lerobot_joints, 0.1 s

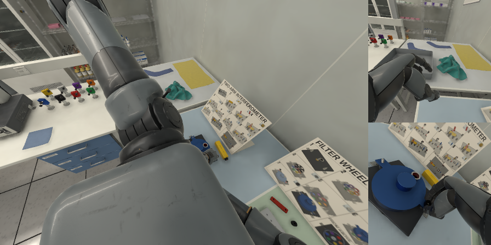R joints 50 -12 -108 74 13 -79 111, 308 254 59, -1 0 -100, 98 20 -1, 13, tips 16 31 123, 25 61 124, 6 59 124, -14 43 57. L joints 36 127 -123 122 -24 -48 -134, 217 646 225, 61 22 -76, 34 -94 -1, 37, tips 17 -9 124, 27 -83 125, 6 -44 75, -13 -40 66. Torso joints 872. Base. Head 66 53. Camera 80 68 759, 25 55 -79, 91 -41 0
{"right_j1.pos": 49.9, "right_j2.pos": -11.8, "right_j3.pos": -107.5, "right_j4.pos": 74.3, "right_j5.pos": 12.7, "right_j6.pos": -79.0, "right_j7.pos": 110.6, "right_grip.pos": 14, "right_thumb_x.pos": 16.1, "right_thumb_y.pos": 30.5, "right_thumb_z.pos": 123.1, "right_index_x.pos": 24.8, "right_index_y.pos": 61.2, "right_index_z.pos": 124.5, "right_middle_x.pos": 5.6, "right_middle_y.pos": 59.4, "right_middle_z.pos": 124.3, "right_ring_x.pos": -13.6, "right_ring_y.pos": 43.0, "right_ring_z.pos": 56.5, "left_j1.pos": 36.3, "left_j2.pos": 127.4, "left_j3.pos": -123.0, "left_j4.pos": 122.2, "left_j5.pos": -24.4, "left_j6.pos": -48.3, "left_j7.pos": -134.2, "left_grip.pos": 39, "left_thumb_x.pos": 17.1, "left_thumb_y.pos": -9.4, "left_thumb_z.pos": 123.5, "left_index_x.pos": 26.8, "left_index_y.pos": -82.7, "left_index_z.pos": 124.8, "left_middle_x.pos": 5.6, "left_middle_y.pos": -44.0, "left_middle_z.pos": 74.9, "left_ring_x.pos": -13.1, "left_ring_y.pos": -40.2, "left_ring_z.pos": 66.3, "t1.pos": 872.0, "forward.pos": 0.0, "left.pos": 0.0, "turn_left.pos": 0.0, "pan.pos": 65.9, "tilt.pos": 52.6}

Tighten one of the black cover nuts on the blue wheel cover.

{"right_j1.pos": 49.6, "right_j2.pos": -12.2, "right_j3.pos": -107.1, "right_j4.pos": 73.7, "right_j5.pos": 13.1, "right_j6.pos": -79.3, "right_j7.pos": 111.0, "right_grip.pos": 14, "right_thumb_x.pos": 16.6, "right_thumb_y.pos": 30.0, "right_thumb_z.pos": 123.1, "right_index_x.pos": 24.8, "right_index_y.pos": 62.2, "right_index_z.pos": 124.5, "right_middle_x.pos": 5.6, "right_middle_y.pos": 60.4, "right_middle_z.pos": 124.3, "right_ring_x.pos": -13.5, "right_ring_y.pos": 42.8, "right_ring_z.pos": 56.3, "left_j1.pos": 36.3, "left_j2.pos": 127.4, "left_j3.pos": -123.0, "left_j4.pos": 122.1, "left_j5.pos": -24.5, "left_j6.pos": -48.2, "left_j7.pos": -134.1, "left_grip.pos": 39, "left_thumb_x.pos": 17.0, "left_thumb_y.pos": -9.6, "left_thumb_z.pos": 123.5, "left_index_x.pos": 27.2, "left_index_y.pos": -83.3, "left_index_z.pos": 124.8, "left_middle_x.pos": 5.6, "left_middle_y.pos": -44.0, "left_middle_z.pos": 75.0, "left_ring_x.pos": -13.4, "left_ring_y.pos": -40.8, "left_ring_z.pos": 65.8, "t1.pos": 872.0, "forward.pos": 0.0, "left.pos": 0.0, "turn_left.pos": 0.0, "pan.pos": 65.9, "tilt.pos": 52.6}
